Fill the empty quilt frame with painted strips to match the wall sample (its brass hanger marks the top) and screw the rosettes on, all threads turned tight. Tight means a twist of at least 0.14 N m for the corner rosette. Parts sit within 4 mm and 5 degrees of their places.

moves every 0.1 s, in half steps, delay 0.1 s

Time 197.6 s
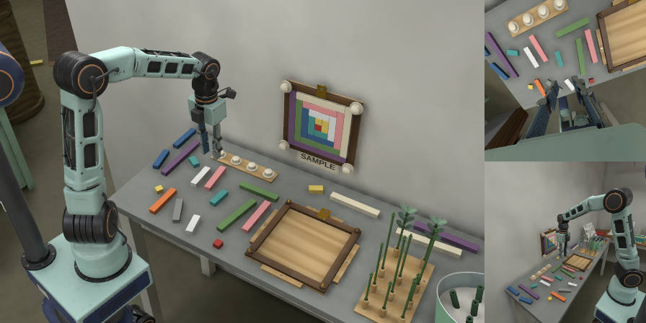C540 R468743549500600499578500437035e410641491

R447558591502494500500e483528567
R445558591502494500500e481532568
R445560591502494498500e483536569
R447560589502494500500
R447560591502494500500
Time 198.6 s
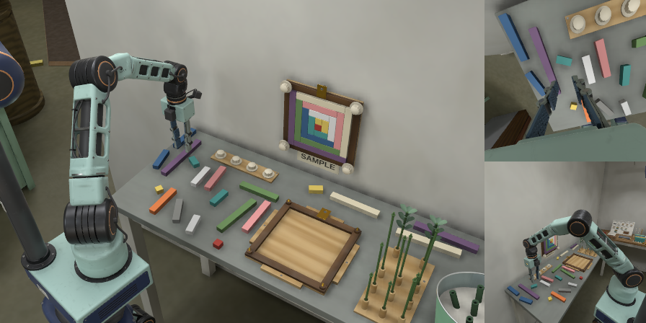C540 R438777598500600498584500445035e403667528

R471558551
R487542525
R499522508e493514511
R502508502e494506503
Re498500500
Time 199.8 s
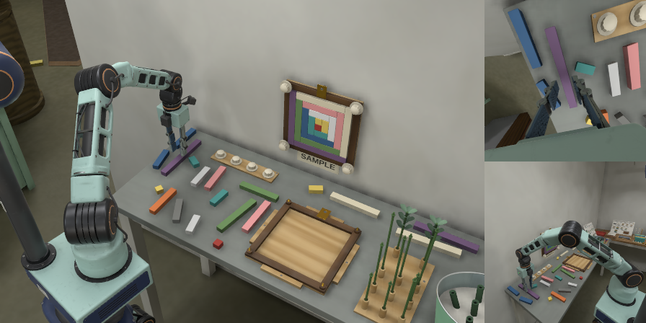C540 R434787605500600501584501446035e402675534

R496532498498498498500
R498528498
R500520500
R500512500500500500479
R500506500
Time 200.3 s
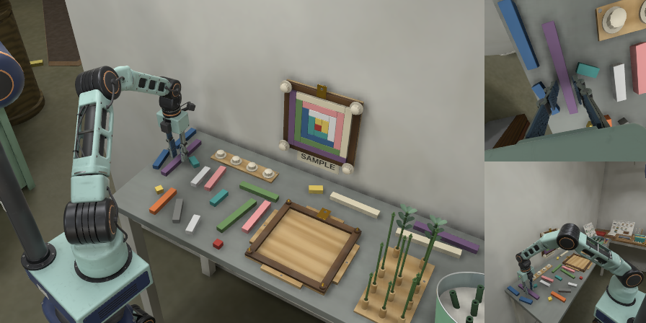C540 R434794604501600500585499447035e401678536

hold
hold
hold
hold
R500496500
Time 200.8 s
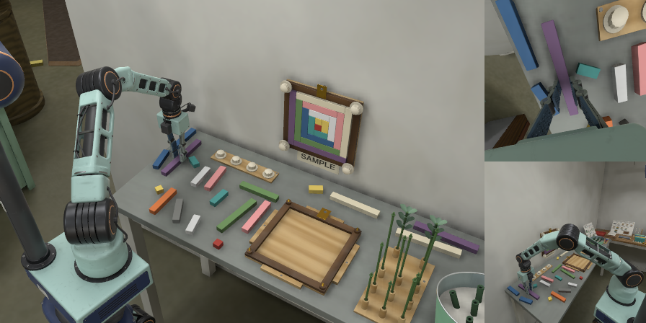C540 R434795604501600500585499447023e402678537

R500480498
R502458496
R518434480
R538424460
R559444436
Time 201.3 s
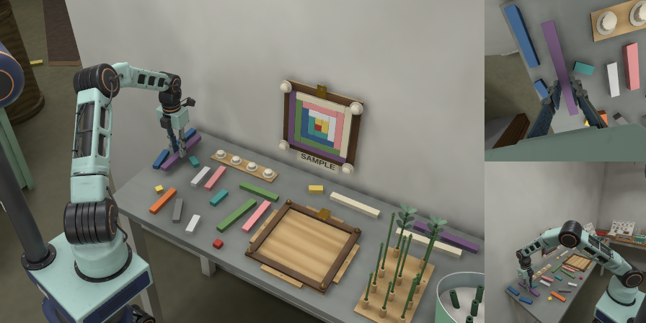C540 R437784601501600500585499447023e403670530

R574474419
R581492414
R583498412e533472469
R581500412e533476471
R581500412e539478470
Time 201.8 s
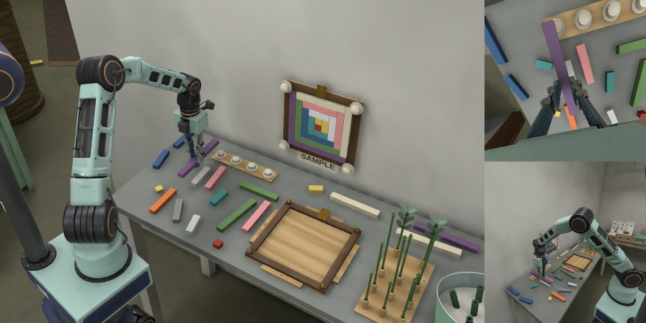C540 R457778579501600500585500447023e412659520

R583498412500500500500e541482472
R581500412
R581500412
R581500412498500500500
R583498412
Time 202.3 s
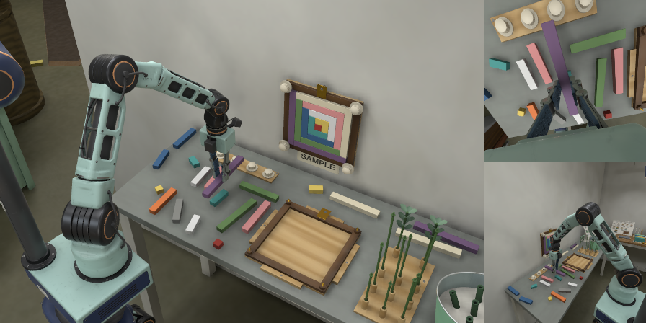C540 R480778554500600501585500447023e424655511

R581498412
R583500412
R583500414e546506482
R583500412e548510483
R579502413500502500500e550512481
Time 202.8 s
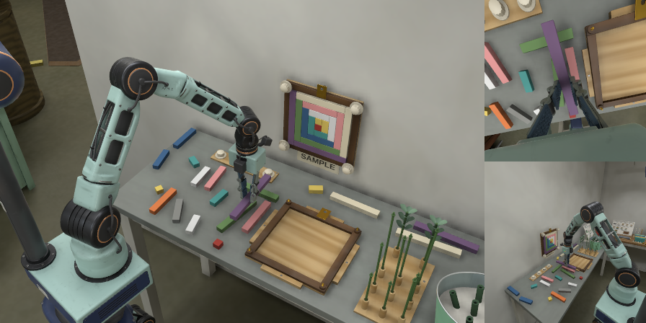C540 R503778530500600500585500447023e437656505

R574510419
R565522430
R540528458
R518526482
R504516498
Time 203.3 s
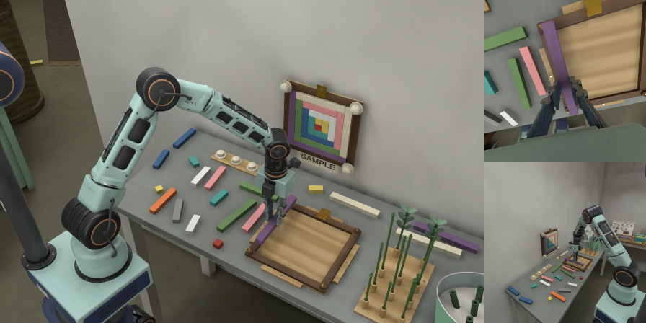C540 R519783512500600501584501446023e449661502

R500506502
hold
R500500500
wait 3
R496510498
R494522495502500498500
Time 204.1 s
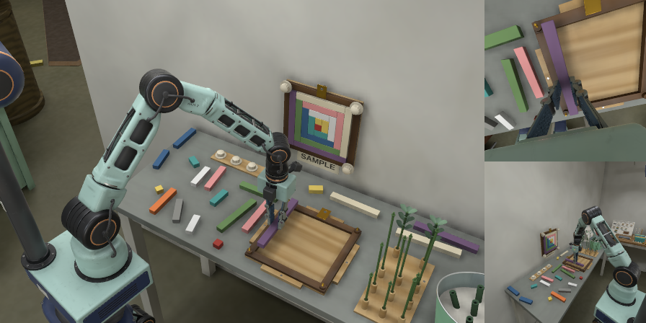C540 R519785512500600500584500446023e450661502

R496526496504500498500
R498522496504500498500
R496512496
R495504493
R496502496498500502500
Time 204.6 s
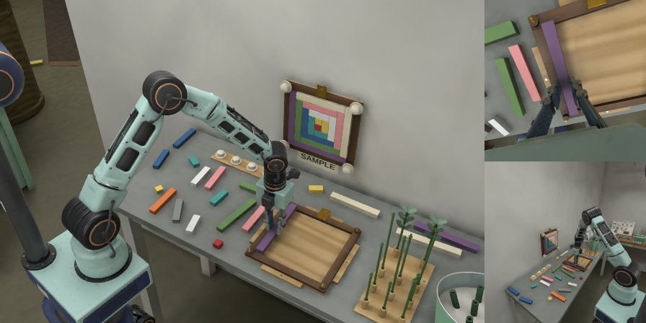C540 R518790511501600503584500446023e451661501

R498506498494500503500
R500506502
R497506506
R495506506
R495506506
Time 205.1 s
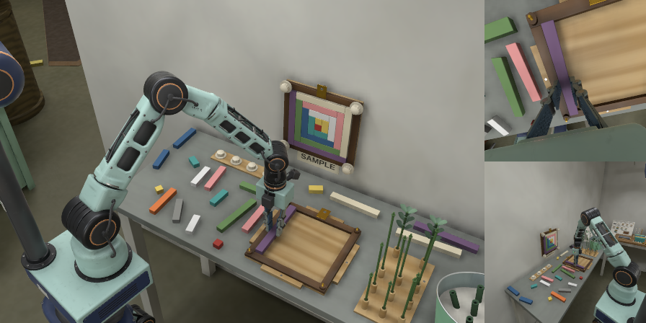C540 R517791512500600500584500446023e451663503

hold
hold
hold
R498500502500500502512
hold
hold
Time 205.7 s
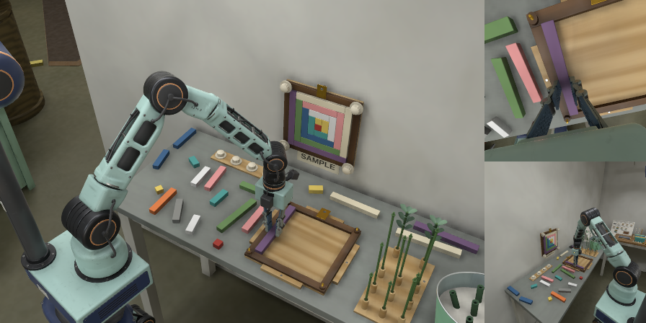C540 R517792512500600500584500446027e451663503

hold
R500492500
R500478500
R500462500
R500454498
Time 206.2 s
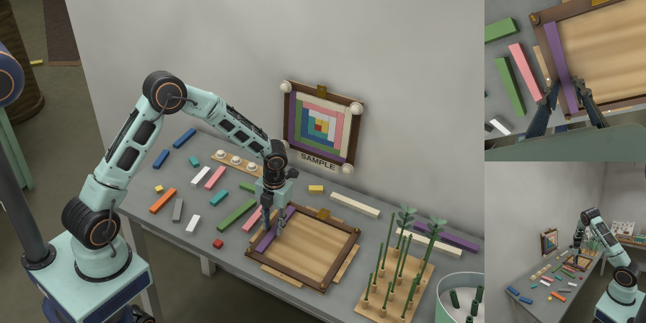C540 R517789512500600500584500446035e449661502

R502434498
R502404500
R500382500e456462476
R500376498e458464474
R500374500e465468472
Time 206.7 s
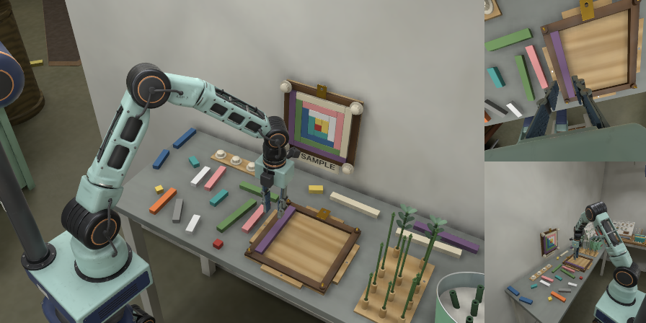C540 R517764512500600500584500446035e439652496

R502374500e471474473
R502376500
R502376498
R502380498
R502388500
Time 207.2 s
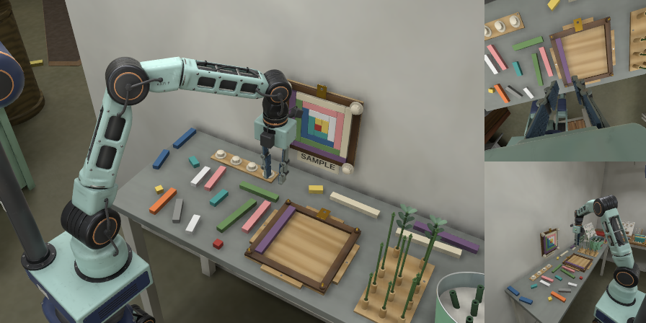C540 R517730512500600500584500446035e433646489

R502410500
R502442500
R502468502
hold
R500500500
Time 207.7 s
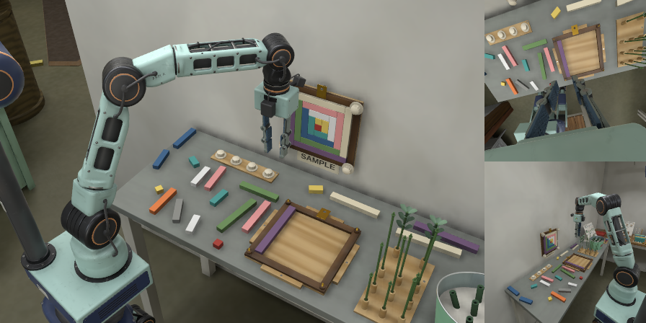C540 R517712512500600500584500447035e433645487

hold
R500500500500502500500
hold
hold
hold
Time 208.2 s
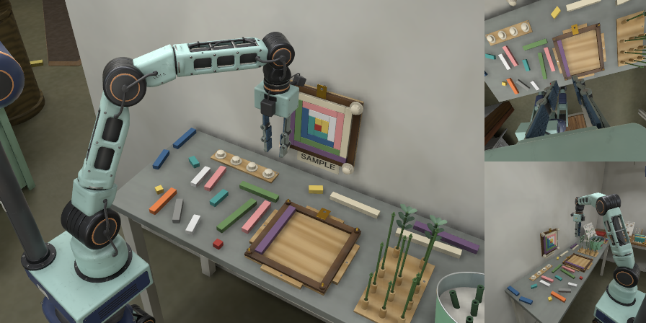C540 R517712512500600500584500446035e433645487

B501497500
B502494500
B502491500
B503489500
B504486500
B505483500
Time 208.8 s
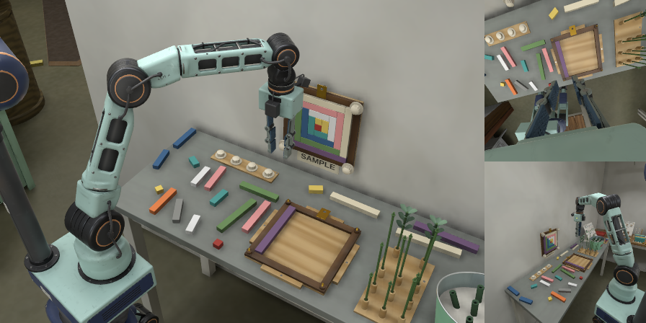C540 R521712510500600500584500446035e438645485

B506480500
B507477500
B507475500
B508473500
B508471500
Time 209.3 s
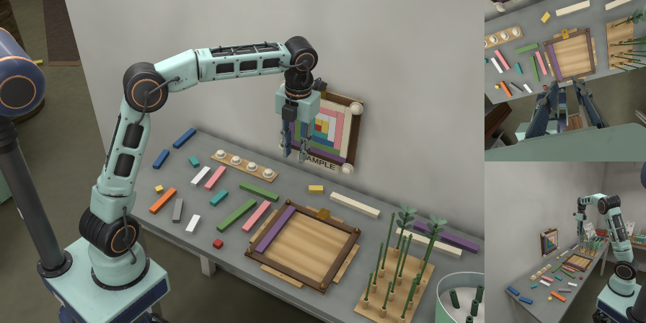C540 R533712504500600500584500446035e450645479

B509469500
B510468500
B510466500
B510465500
B510463500
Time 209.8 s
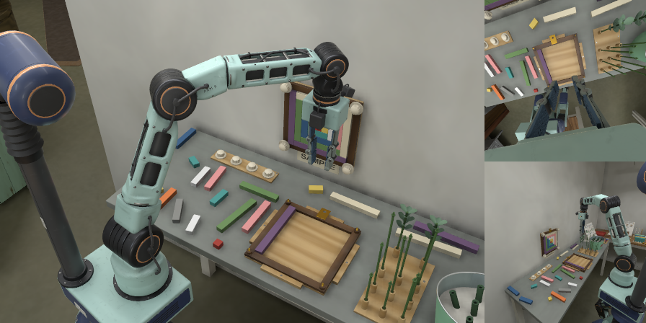C540 R549712496500600500584500446035e467645471

B511462500
B511461500
B512461500
B512461500
B511461500
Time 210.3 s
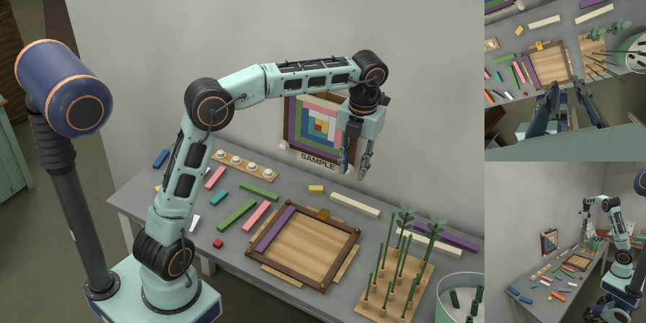C540 R569712486500600500584500446035e486645461

B511461499
B511461499
B511461500
B511462500
B511464500
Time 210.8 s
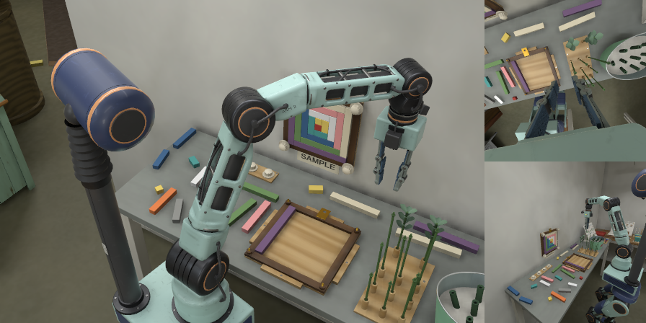C540 R589712476500600500584500446035e506645451

B510465500
B510466500
B509468500
B509470500
B508472500
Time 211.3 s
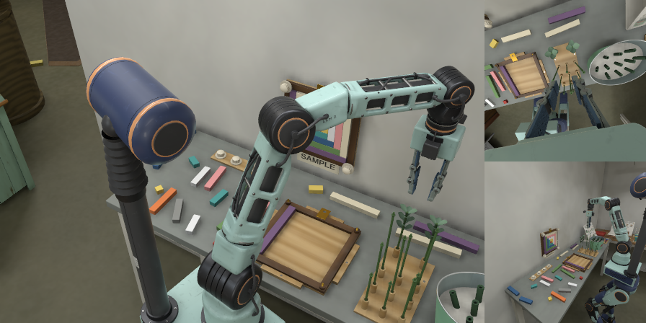C540 R606712467500600500584500446035e523645442

B508474500
B507476500
B506478500
B505481500
B505484500
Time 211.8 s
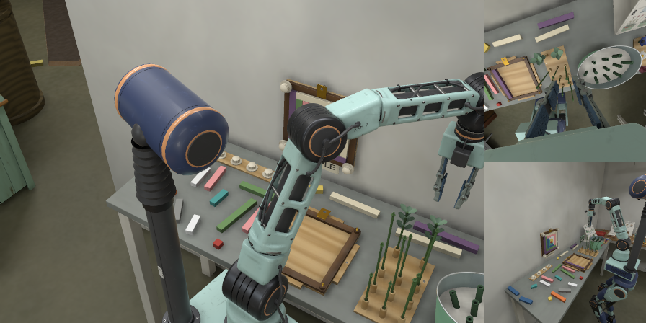C540 R618712461500600500584500446035e535645436

B504487500
B503490500
B502492500
B502495500
hold
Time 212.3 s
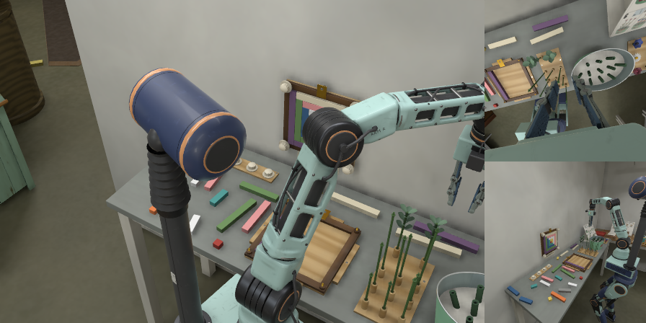C540 R624712458500600500584500446035e540645434

hold
hold
hold
hold
R510520505500502500500
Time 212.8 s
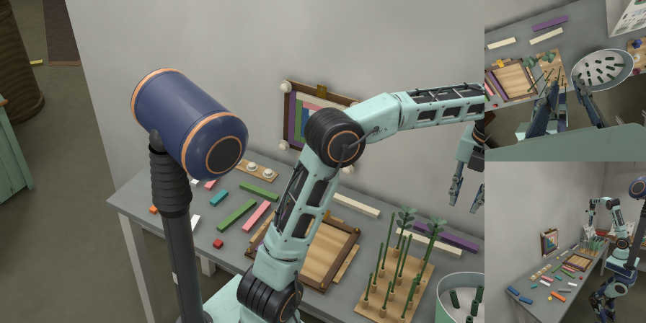C540 R624712458500600500584500446035e540645434

R521544510500506500500
R536574518500524500500
R546598523500544500500
R552612527500558500500
R554612527500566498500
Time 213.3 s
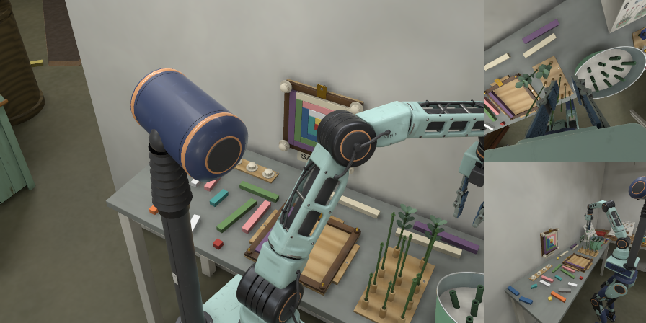C540 R634734463499600500564501423035e550654443

R556612526500572498500
R554612527500576498500
R553612529500576496500e547576551
R549608537500578496500
R526592559500576496500
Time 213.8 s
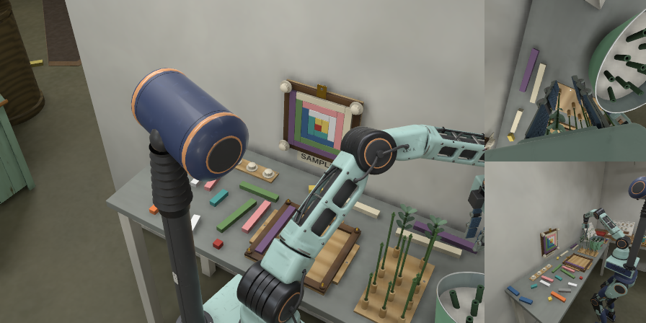C540 R648764471499600499499499400035e565674456

R504570583500572498500
R489548607502566496500
R484538617502558496500
R487542611500540498500
R495548592500522500500
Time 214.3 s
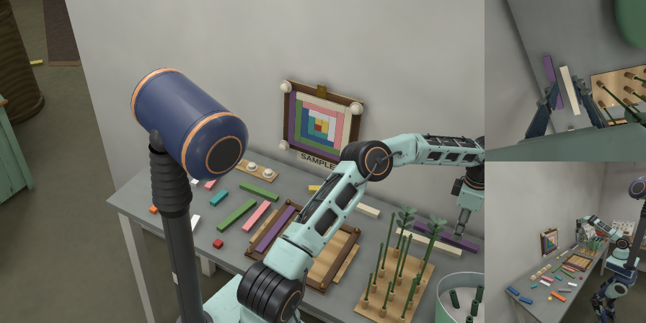C540 R647779499500600499446499416035e566692468

R501546554
R502536522502502498500
R501518506
R500506502
R500502498502500500500
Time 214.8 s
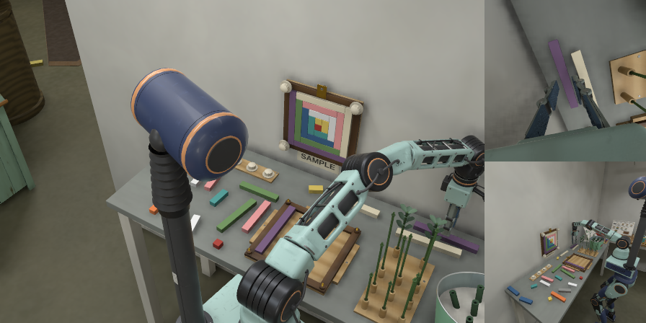C540 R647787506500600499442500418035e568700470

R500500498
hold
hold
hold
R500514500500496500500
R500528500498494500500
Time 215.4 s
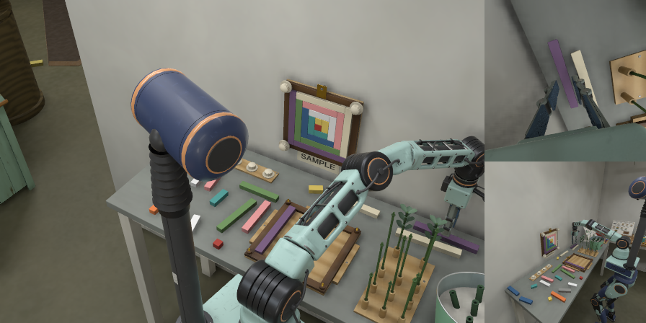C540 R647787506500600500442500418035e568700470

R500534498498494500500
R500528500
R498518500500498500500
R500512500500498500479
R500506500
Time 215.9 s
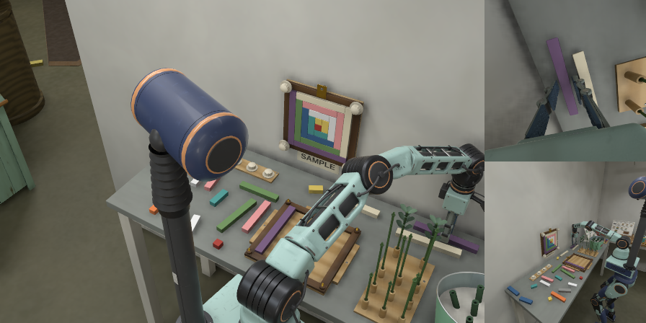C540 R646794506500600499446499416035e569703470

hold
hold
hold
hold
R500496500
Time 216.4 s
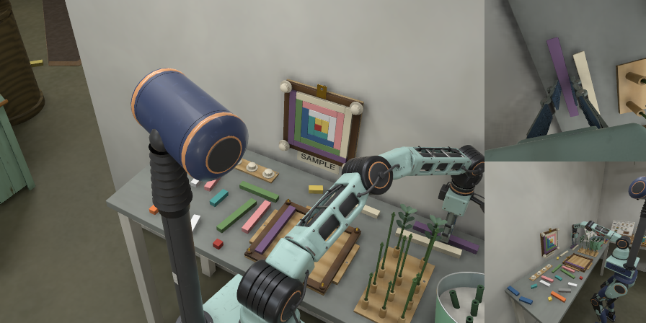C540 R646795506500600499446499416023e569703470

R500478500
R494458501
R471434509e467454511
R446422517e442436518
R415442528
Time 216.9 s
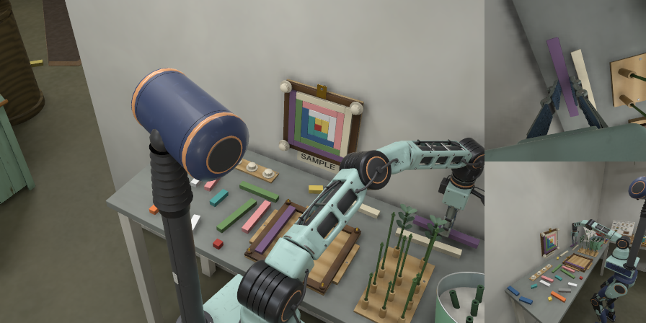C540 R643784507500600500446500416023e562693472

R392474533
R382494538
R380498536
R377500526
R378500512500500502500e407454501
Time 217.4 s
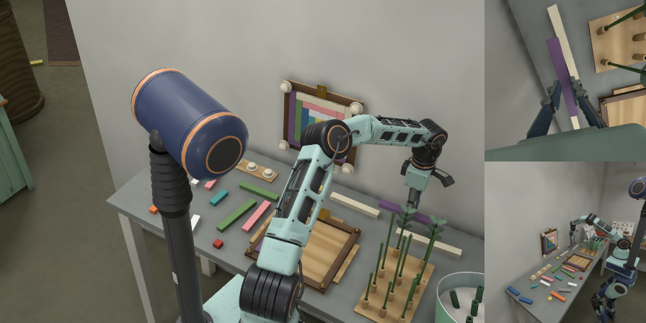C540 R613779517501600499446500416023e536677477

R378500492e409450489
R382500472e416444476
R384500456e421442462
R389500447e428444455
R392500439e435446447
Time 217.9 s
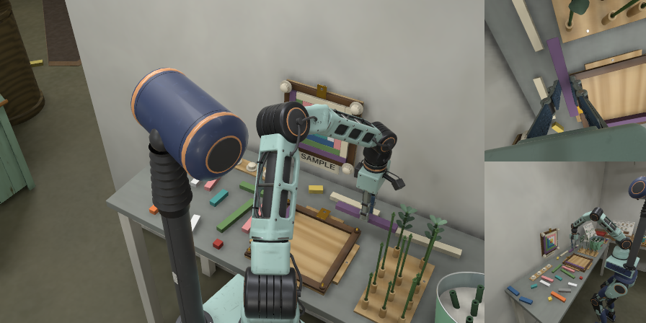C540 R580779511501600500446501416023e513662469

R394500435500498502500e442448440
R396500433
R394500431
R394502433
R398504436
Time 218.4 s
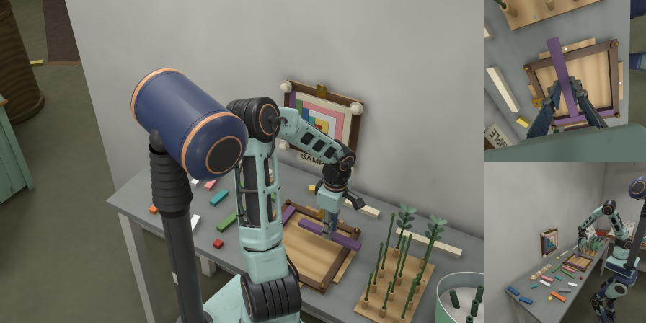C540 R551779493501600501446501416023e499647449

R406512438
R419522448
R449528467
R477528486
R496518498
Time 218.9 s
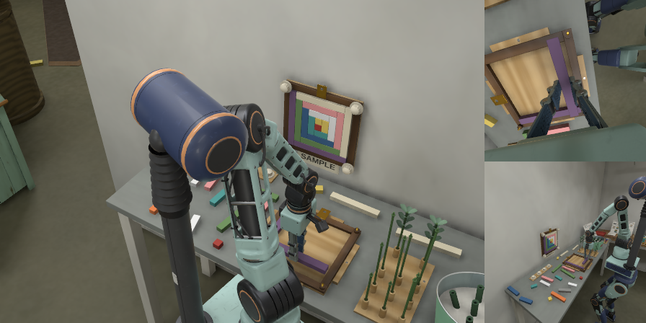C540 R530784480501600500446501416023e494644440

R500506500500500502500
hold
hold
hold
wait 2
R498506502498500498500
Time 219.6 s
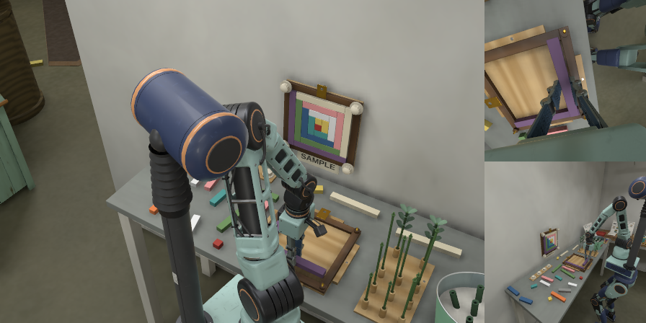C540 R530785480500600500446500416023e495644441

R496514502498500496500
R496520502499500494500
R498520500498500496500
R496512504
R493504505
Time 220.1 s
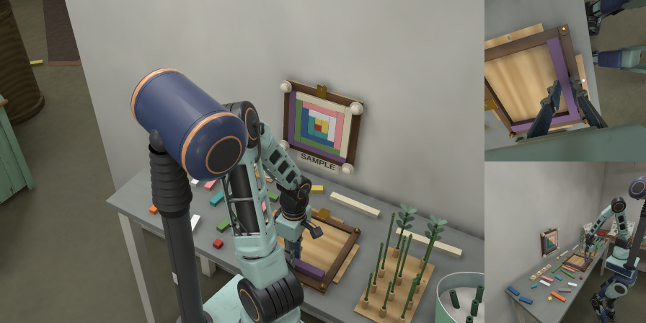C540 R529790480503600499446501416023e492647446

R496502504502500502500
R498506500503500506500
R500506498
R501504494
R499506492
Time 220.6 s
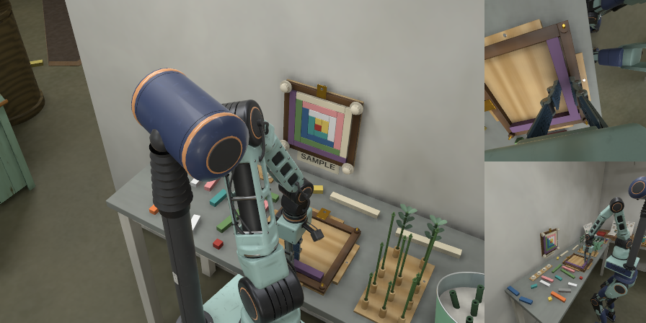C540 R529791480500600500446500416023e495647447

R499506494
hold
R498500498
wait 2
R498500498500500500512
hold
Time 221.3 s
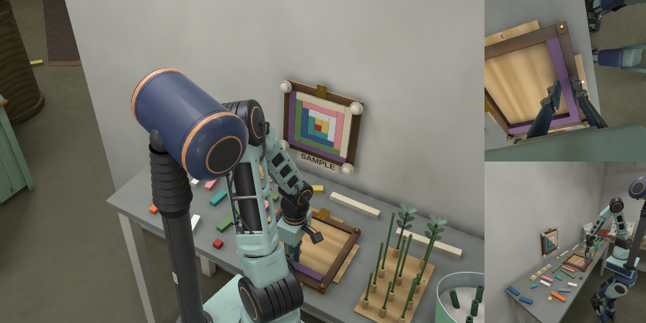C540 R529792479501600500446501416023e495647447

hold
hold
hold
hold
R500492500
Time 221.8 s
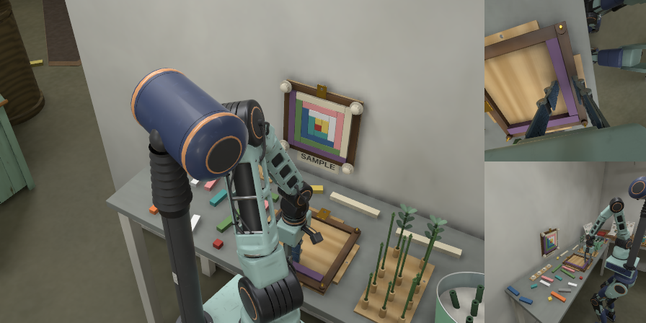C540 R528792479501600500446501416035e495647447

R500478500e492492481
R498466502e489488469
R495460508
R479464532500486500500
R449474567498462500500
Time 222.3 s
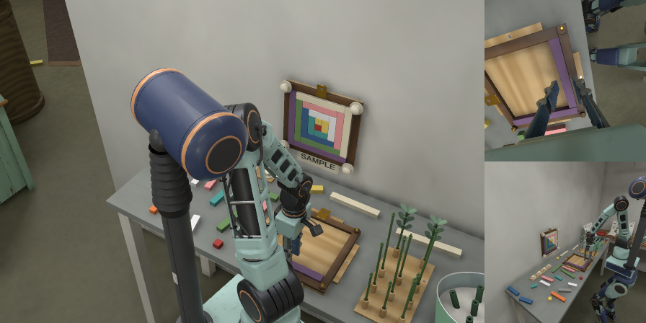C540 R526783482501600501450501414035e493643439

R431484592498442500500
R426494597500428500500
R428498595500420502500
R430500594500418502500e480528542
R430500594500416502500e480530544
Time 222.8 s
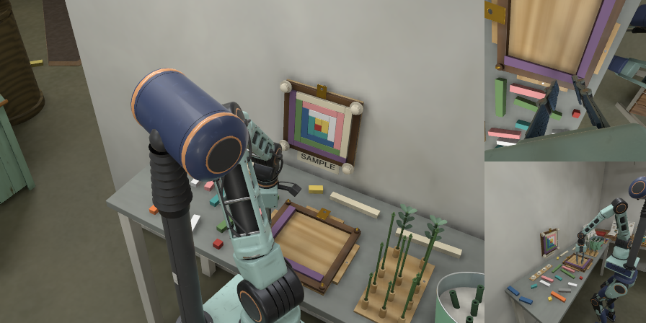C540 R507781508501600499514499401035e485650448

R426500595502416502500
R428506595502424502500
R433516588502436500500
R449524567502454500500
R472528535502474502500
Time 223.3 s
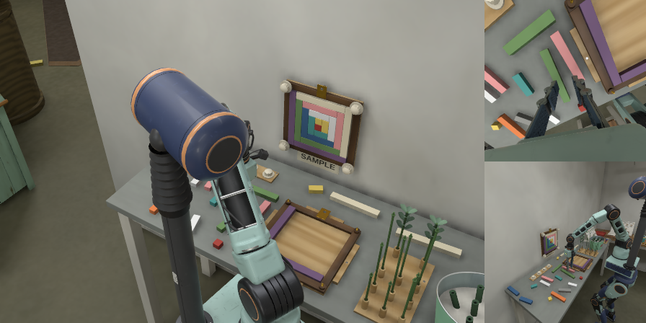C540 R489784531501600499571498430035e481661462

R493524513
hold
R500504500502500500500
hold
hold
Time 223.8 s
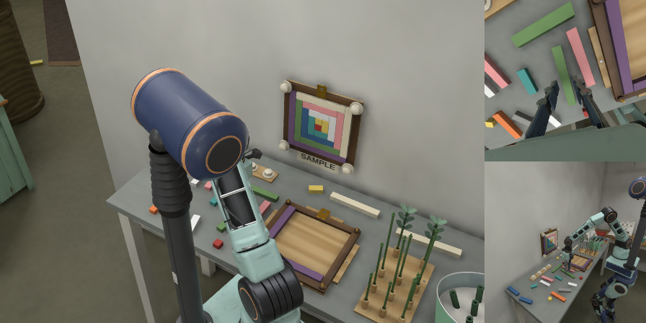C540 R488787533500600500574500433035e481662464

hold
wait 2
R500514498
R500528498
R500532498500502500500
R500528500
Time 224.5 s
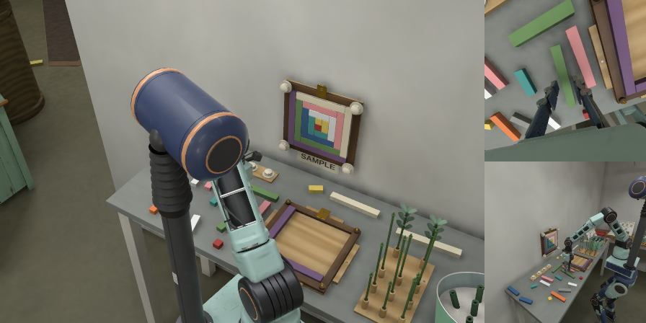C540 R488791532500600500574500433035e481664466

R498520498
R498512500500500500479
hold
R500502500
hold
